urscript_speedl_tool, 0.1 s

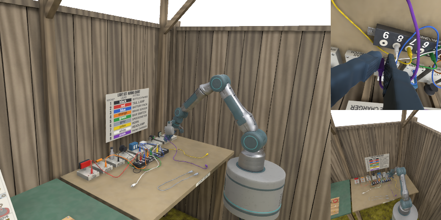R 38 665 1812, -40 90 18, -57 -10 -81, 10. Base. Camera 1619, 1 23 97, 100 -5 0

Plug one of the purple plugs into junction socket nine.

speedl(in_tool([0.026, -0.007, 0.106, -0.04, 0.13, -0.01]), a=5)
rq_move(240)
set_base([0.000, 0.000, 0.00])
